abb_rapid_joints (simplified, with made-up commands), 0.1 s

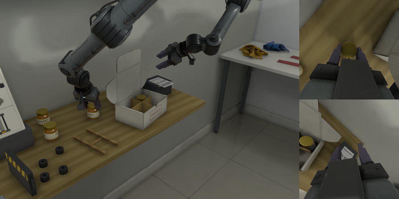R joints 24 48 -99 108 61 -46 0, 403 -210 202, 82 0 -57, 40 -71 58, 54. L joints 42 16 -65 33 -43 1 14, 544 130 60, 17 -48 -86, -94 -33 0, 48. Torso joints 736. Base. Camera -240 935 660, 46 -76 -46, -85 -53 3
T_ROB_R: MoveAbsJ [24.0,47.8,-99.1,108.1,61.3,-45.8,0.4], v10, fine, tool0;
T_ROB_R: g_MoveTo 54.5;
T_ROB_L: MoveAbsJ [41.6,15.6,-65.0,33.1,-43.2,1.3,13.9], v10, fine, tool0;
T_ROB_L: g_MoveTo 48.0;
Set_torso [736.4];
Set_base [0.0,0.0,0.0];

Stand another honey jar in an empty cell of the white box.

T_ROB_R: MoveAbsJ [24.0,47.7,-99.1,108.0,61.3,-45.9,0.4], v10, fine, tool0;
T_ROB_L: MoveAbsJ [41.2,17.0,-64.3,36.2,-43.7,-0.1,14.9], v150, fine, tool0;
T_ROB_L: g_MoveTo 45.2;
Set_base [-0.1,-0.1,0.0];
